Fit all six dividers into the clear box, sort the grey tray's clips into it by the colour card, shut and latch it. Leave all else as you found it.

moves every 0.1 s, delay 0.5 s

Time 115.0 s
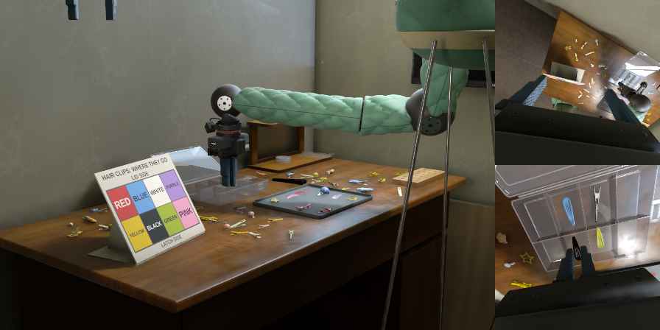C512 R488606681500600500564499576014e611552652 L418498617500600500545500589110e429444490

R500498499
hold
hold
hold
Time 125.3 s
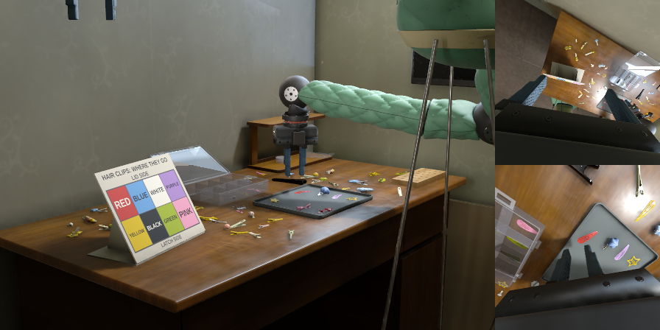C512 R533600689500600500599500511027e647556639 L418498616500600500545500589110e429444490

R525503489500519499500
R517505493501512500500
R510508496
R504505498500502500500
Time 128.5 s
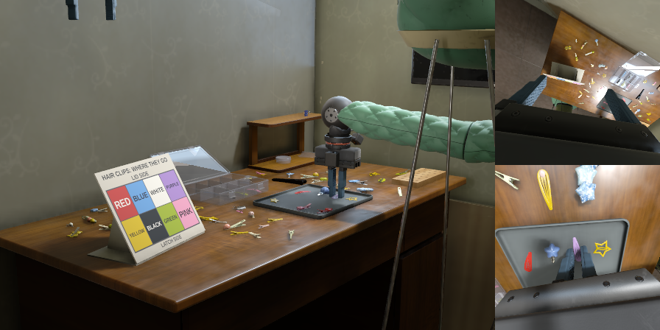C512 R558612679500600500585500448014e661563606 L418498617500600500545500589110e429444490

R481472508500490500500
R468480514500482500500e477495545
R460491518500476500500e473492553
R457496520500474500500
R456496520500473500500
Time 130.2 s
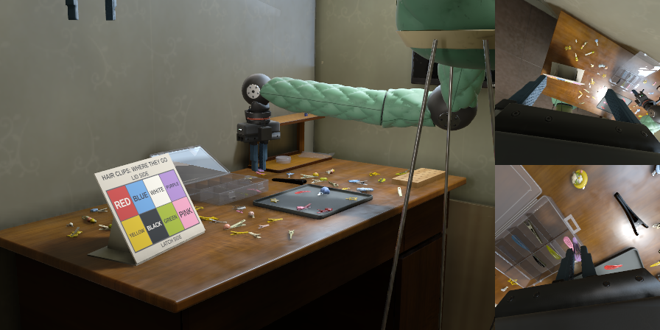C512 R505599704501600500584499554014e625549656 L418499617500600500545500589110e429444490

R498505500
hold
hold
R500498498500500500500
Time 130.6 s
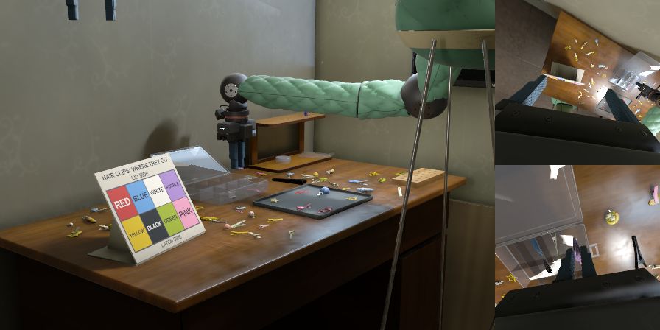C512 R492599710501600500566500576014e611543664 L418499617500600500545500589110e429444489

R500500499
R500506499
R500513499
R500517499
R501517499
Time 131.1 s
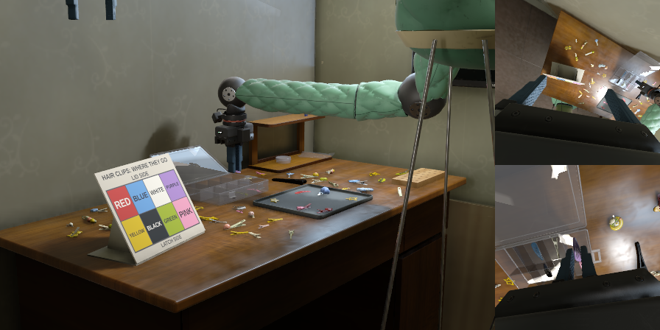C512 R491602711500600500565500576014e609543664 L418498617500600500545500589110e429444489

R501513499
R501508499500500500505
R500503499
hold
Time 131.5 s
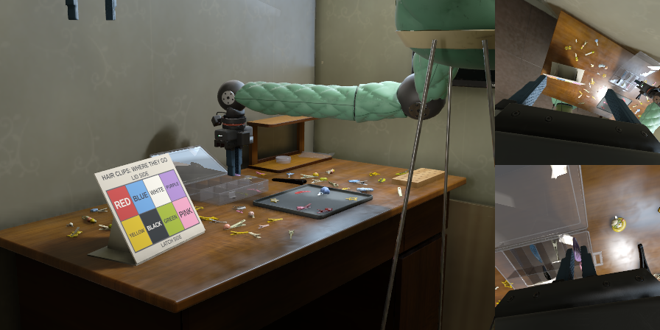C512 R490605711500600500565500576014e609544663 L418499617500600500545500589110e429444489

hold
hold
hold
R501488499
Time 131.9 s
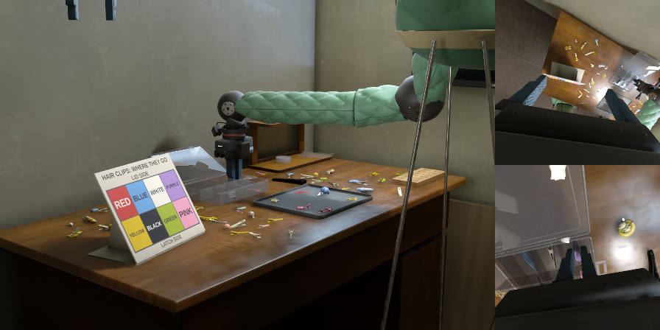C512 R490612711500600500565500576014e608545662 L418499617500600500545500589110e429444489

R502476498
R506466497500498500500
R512464494500495500508
R522475490500487500500
R531490486500478500500
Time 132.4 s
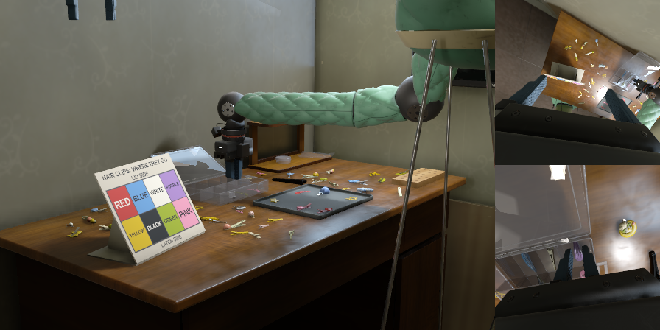C512 R490612711500600500565500576019e608545662 L418498617500600500545500589110e429444489

R535499484500473500500
R535502484500473500500
R536504484500472500500
R535504484499472500500
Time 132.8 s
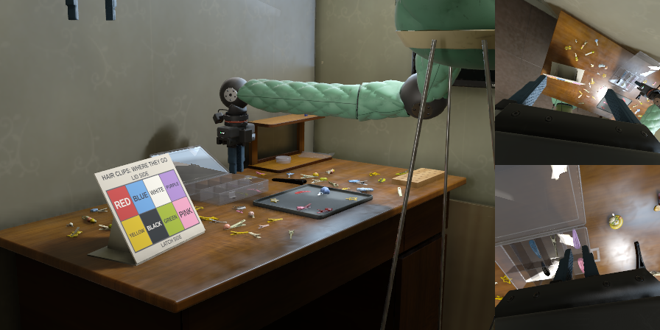C512 R494599709500600500560500580019e616542666 L418499617500600500545500589110e429444489

R536504484499472499500
R536503485500473499500
R535502485500474500500
R533503485500474500500
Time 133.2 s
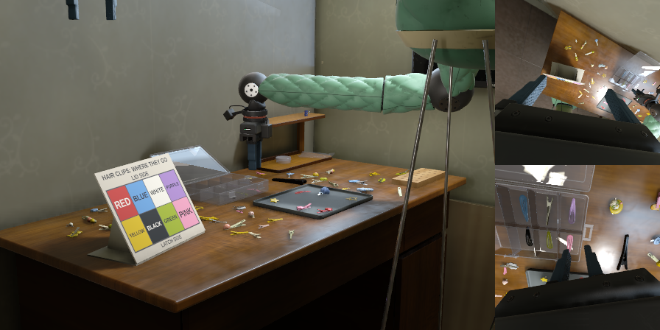C512 R508599703500600501525499597027e634537670 L418498617500600500545500589110e429444489

R530503487500477500500
R525503488499481500500
R517506491499488500500
R508507496500495500500
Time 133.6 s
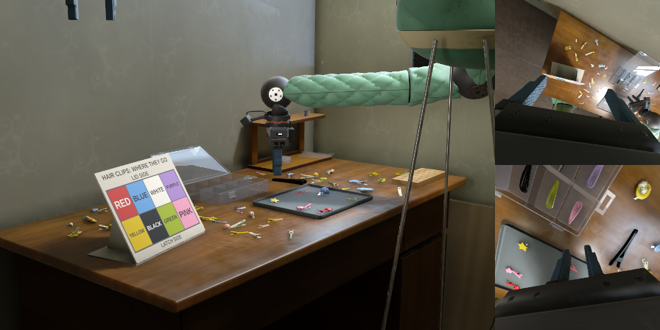C512 R523601697500600501484499599027e650529675 L418498617500600500545500589110e429444489

R504505498
hold
R501498499500500500500
hold
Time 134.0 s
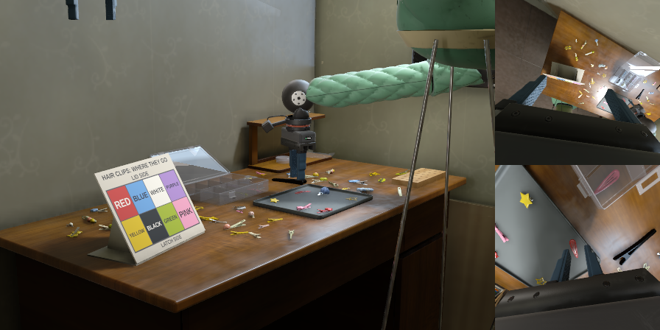C512 R535603692500600500454500589027e659521678 L418498617500600500545500589110e429444489

R500499499
R500504499
R500509499500501500500
R500511499500502500500
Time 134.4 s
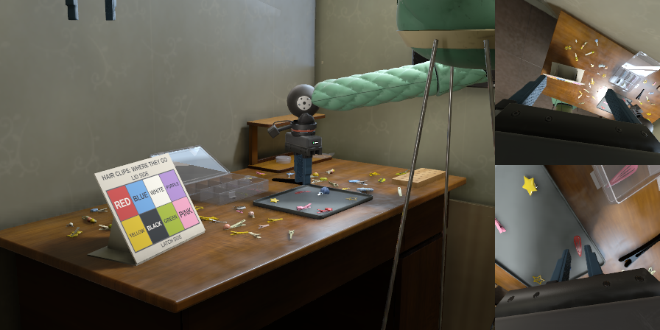C512 R537605691500600500452500588027e660521678 L418499617500600500545500589110e429444489

R500511499501502500500
R501509499501502500500
R501505498
hold
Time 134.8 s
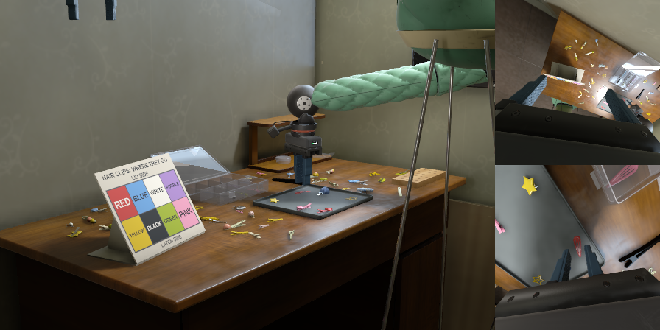C512 R537606691500600500452500588027e659522678 L418498617500600500545500589110e429444489

hold
R500499499500500500497
hold
hold
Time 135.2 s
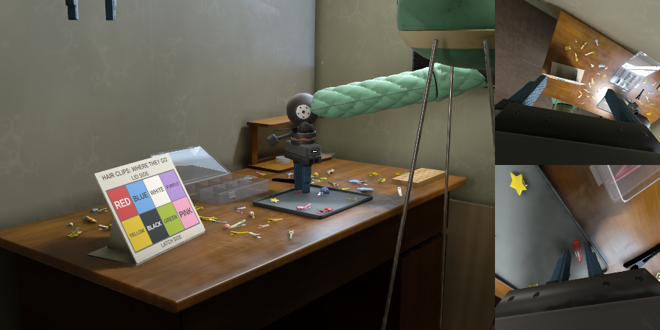C512 R536611691500600500454500589027e658524676 L418499617500600500545500589110e429444489

R501499499500500500497
hold
R501499499500500500497
hold
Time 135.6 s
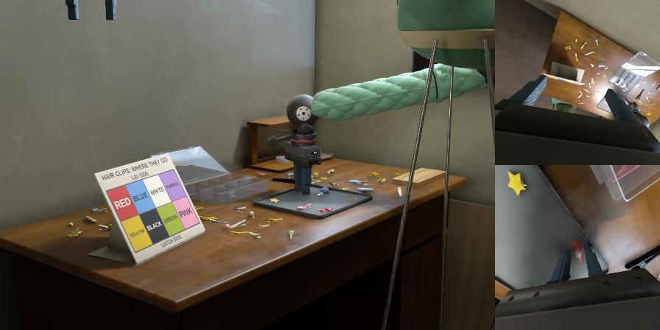C512 R536612691500600500455500589027e658525676 L418498617500600500545500589110e429444489

R501499499500500500497
hold
R501499499500500500497
hold
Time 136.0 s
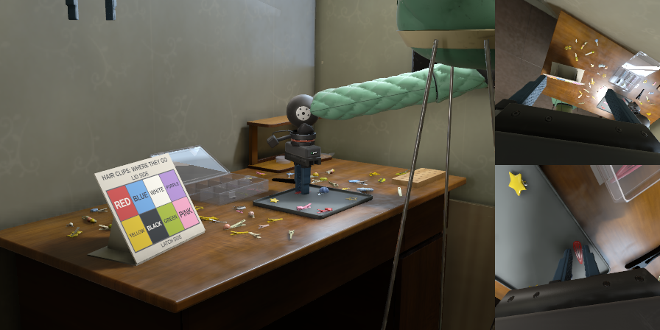C512 R536612691500600500455500589018e658524676 L418499617500600500545500589110e429444490

hold
hold
hold
R500488499
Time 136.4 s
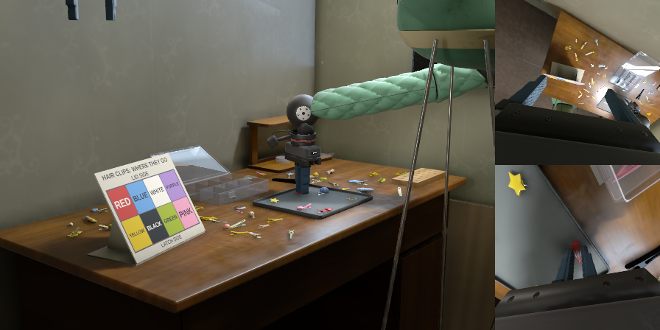C512 R536612691500600500455500589014e658524676 L418498617500600500545500589110e429444490

R499478499500501500500
R489471498501505500500
R477472496500510500500
R462480494500517500500
R452490493500523500500
R447496492500526500500
R447496493500526500500
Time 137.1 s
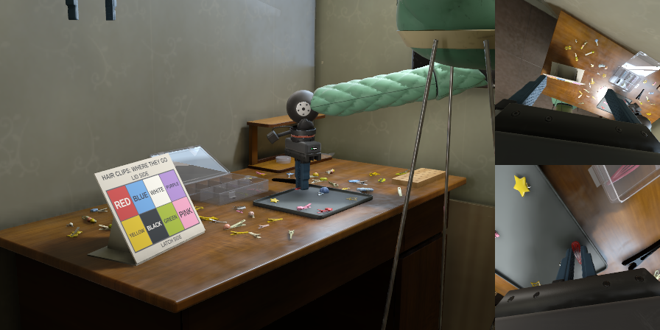C512 R536607691500600500456500590014e658523677 L418498617500600500545500589110e429444489

R447496492501526500500
R449496492501526500500
R448496492501527500500
R448496492501526501500
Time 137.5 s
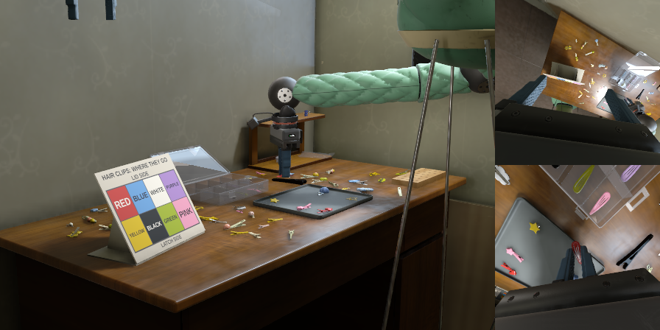C512 R519600689500600500482500598014e641534672 L418499616500600500545500589110e429444490

R448497492500526501500
R452498493500524500500
R459498494501521500500
R469500495501516500500
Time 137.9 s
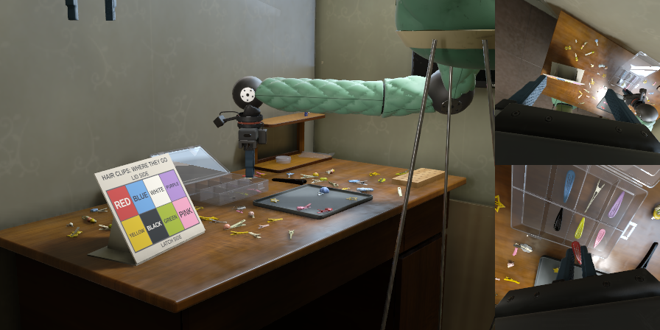C512 R499599687500600500516500599014e624542666 L418499617500600500545500589110e429444490

R482504496500509501500
R491507497
R499506500
R500501499501500500500
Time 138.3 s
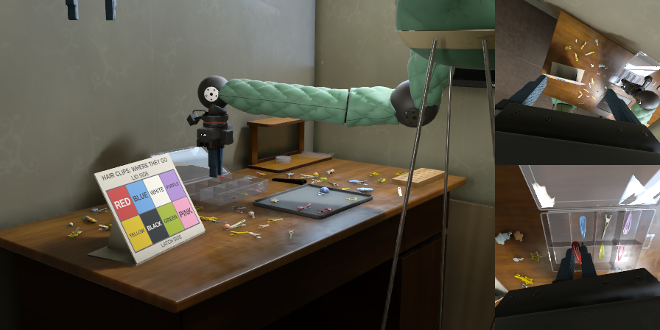C512 R476599684500600499552500586014e600548656 L418498616500600500545500589110e429444490

hold
hold
R500506499
R500514499
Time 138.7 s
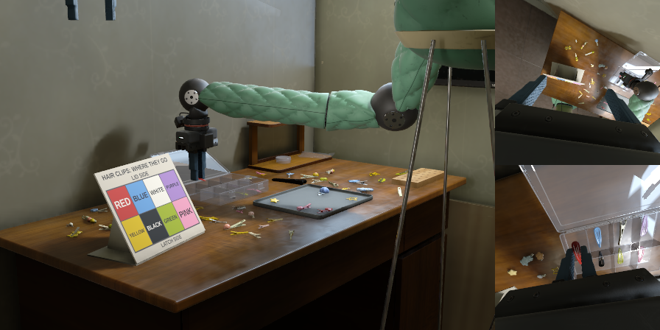C512 R467601683500600500565500576014e591549652 L418499617500600500545500589110e429444490

R501518498
R501516498
R501513498
R500507499500500500505
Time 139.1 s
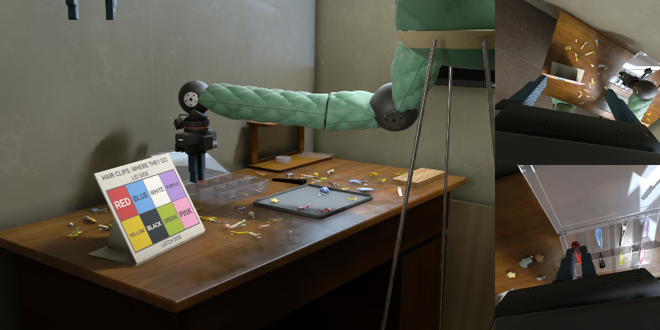C512 R467602683500600500565500576014e590549651 L418498616500600500545500589110e429444490

R500503499
hold
hold
hold
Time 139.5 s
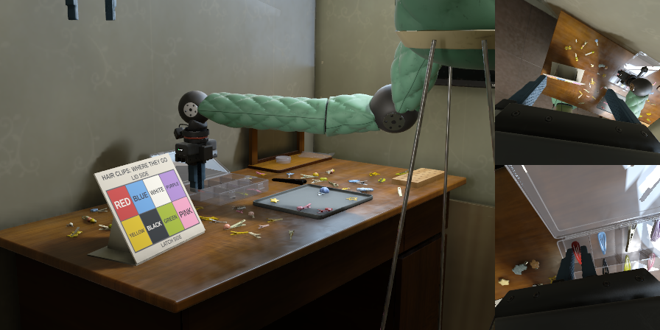C512 R467610683500600500565500576014e590550650 L418499617500600500545500589110e429444490

hold
R501488499
R502477499
R505467497500499501500
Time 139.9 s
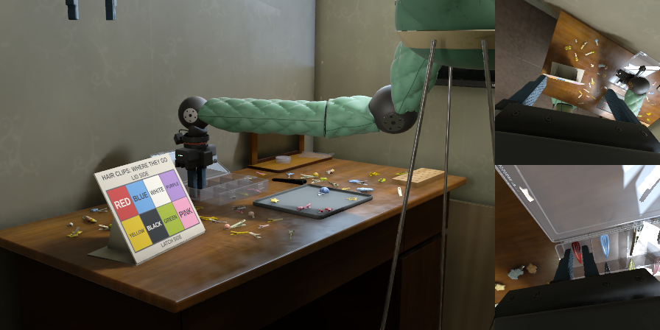C512 R466612683500600500565500576019e589550649 L418498617500600500545500589110e429444490

R512464494500496500503
R526474488500488500500
R539488483500479500500
R547499480500474500500
R547502480500473500500
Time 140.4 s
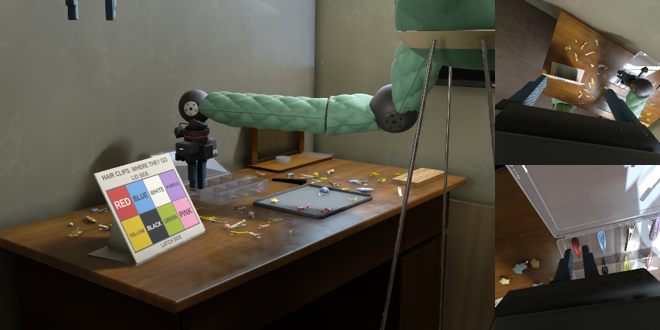C512 R467606683500600500564500577019e590550650 L418499617500600500545500589110e429444490

R548504479500472499500
R548504479500472499500
R547504480499473500500
R546503480499474500500
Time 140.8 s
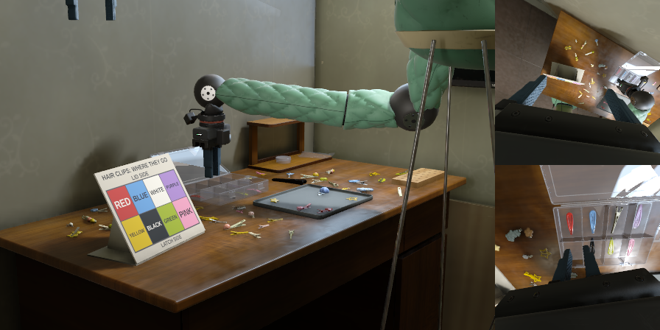C512 R479597677500600500546500589022e602549654 L418498617500600500545500589110e429444490

R547503480500473499500
R546503480500473499500
R547503480500474499500
R544502480499475500500
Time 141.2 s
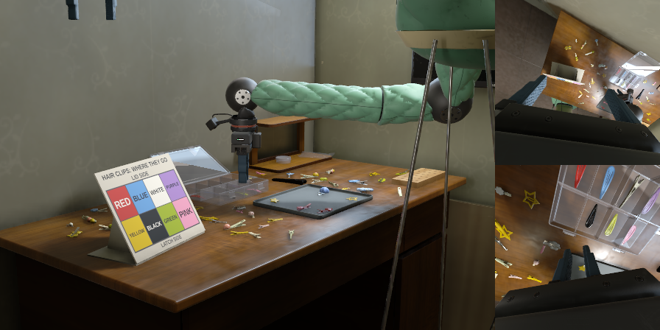C512 R502599668499600501502499600022e629544663 L418498617500600500545500589110e429444490

R539502482499478500500
R531503486500482500500
R520506491500489500500e510494502
R511508495500495500500
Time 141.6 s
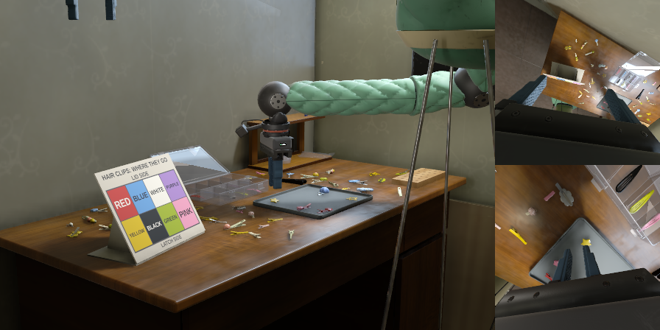C512 R522601660500600501463499593022e648535670 L418498617500600500545500589110e429444490

hold
R501500499
hold
R501499499
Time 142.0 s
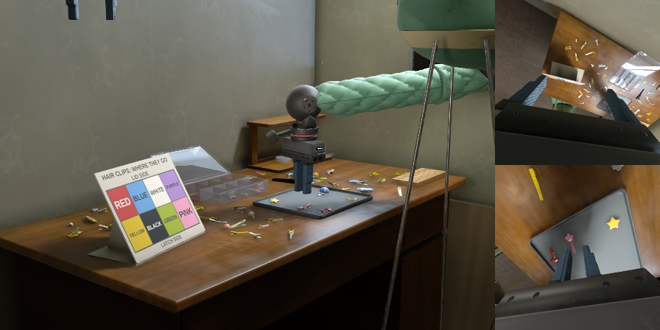C512 R535603654500600500440499580022e659526674 L418498616500600500545500589110e429444490

hold
hold
R501504499
R501510499
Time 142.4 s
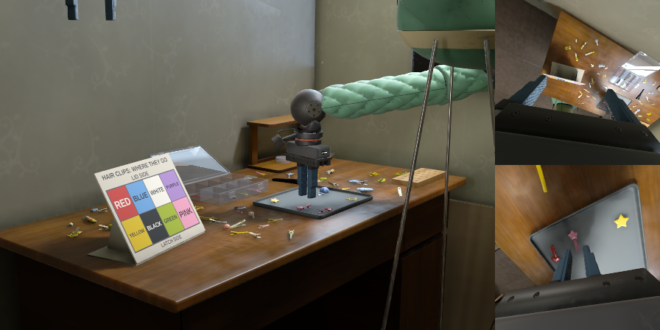C512 R536605654500600500439500579022e659527673 L418499617500600500545500589110e429444490

R501512499
R500512499
R500509499500500500500
R500505499
hold
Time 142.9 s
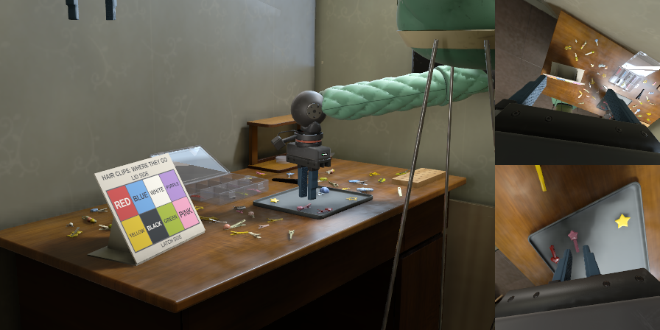C512 R537607654500600500439500579022e659527673 L418498617500600500545500589110e429444490

R501499499
R501499499500500500497
R501498499500500500496
hold
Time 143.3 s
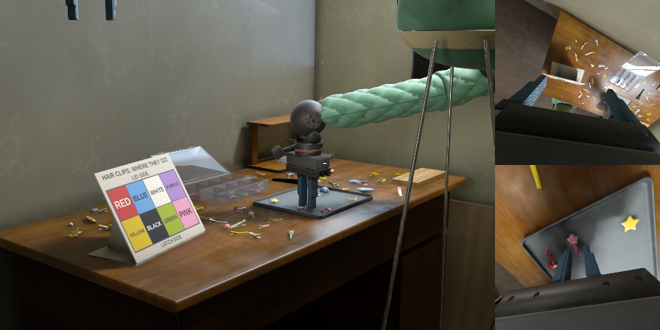C512 R537612654500600500439500579022e659529672 L418499617500600500545500589110e429444490

R501499499500500500497
hold
R500498499500500500497
hold
R500499499501500500497
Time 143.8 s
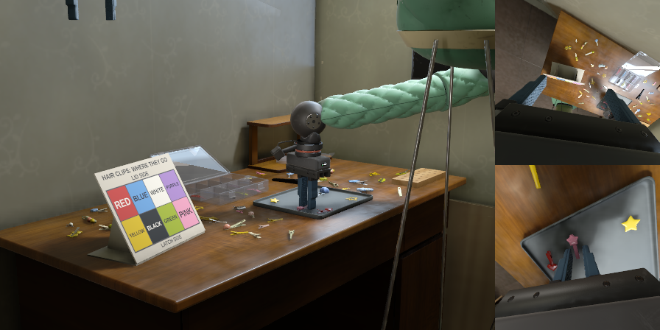C512 R537612654500600500439500579018e659529672 L418498617500600500545500589110e429444490

hold
R501498499500500500497
hold
hold
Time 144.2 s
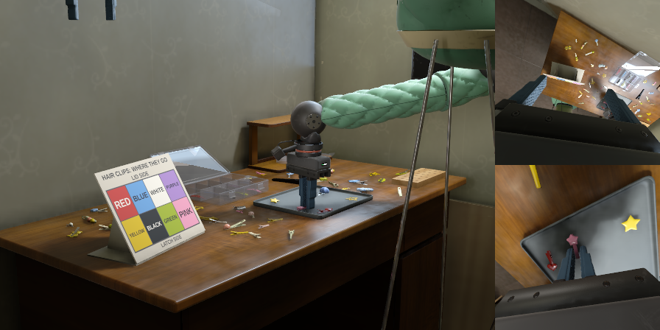C512 R537612654500600500439500579012e659529672 L418498617500600500545500589110e429444490

R500499499
hold
R500498499500500500508
hold
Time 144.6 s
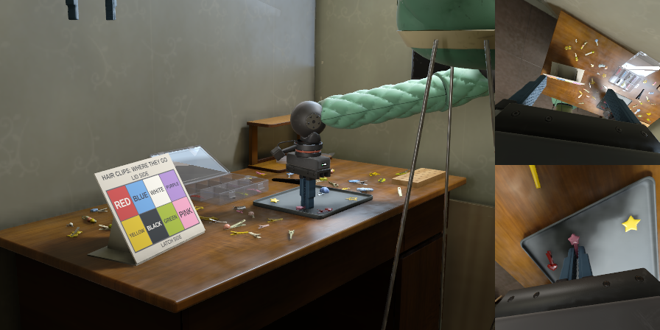C512 R537612654500600500439500579006e659529672 L418498617500600500545500589110e429444490

hold
R501499499
hold
hold
R501488499
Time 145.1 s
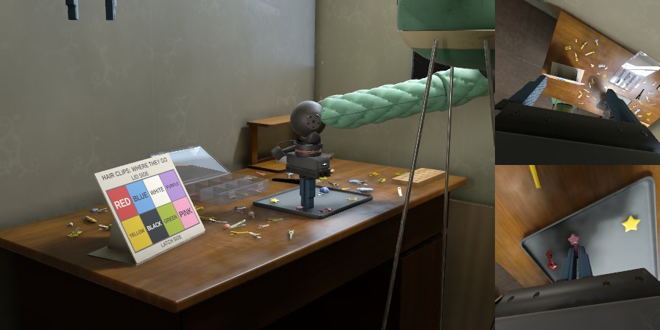C512 R536612654500600500439500579006e659529672 L418498617500600500545500589110e429444490

R500478500500501500500
R494471507500505500500
R488472514500510500500
R482480524500517500500
R479491530500524500500
R476496533501527500500e476521488
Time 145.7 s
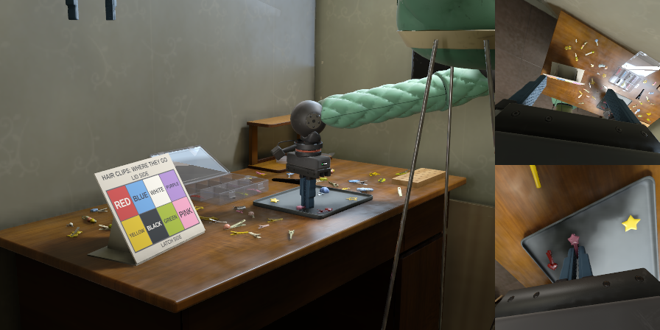C512 R537609654500600500439500579006e659527673 L418498617500600500545500589110e429444490

R476497533501528500500
R477497532501528500500
R477497533501527500500
R476496534501527500500
